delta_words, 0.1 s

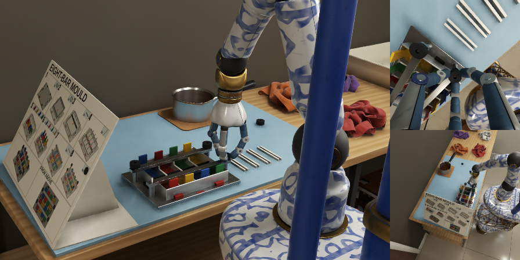R 102 625 1237, 0 100 0, 70 0 -71, 20, tips 0 -19 146, 17 9 147, -14 9 146. Base. Camera 701, 2 41 91, 100 -4 0

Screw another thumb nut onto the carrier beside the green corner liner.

R left 1 near 1 cw 20 close 15t500511495i487492494m511489493 B500500500
